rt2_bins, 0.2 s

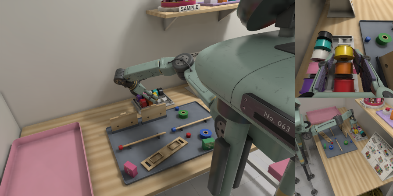R 827 96 75, 6 -70 -71, -100 -9 0, 54. Base. Camera -148 392 668, 83 -23 -51, -30 -95 -7

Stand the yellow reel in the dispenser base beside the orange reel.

0 128 128 116 128 128 128 162 128 128 128
